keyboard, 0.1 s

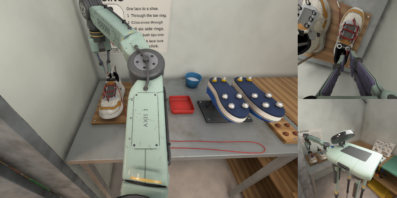R -213 318 595, 0 100 0, -94 0 -34, 14. Base. Head -17 41. Camera 516, 0 66 75, 100 0 0

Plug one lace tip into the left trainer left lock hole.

-
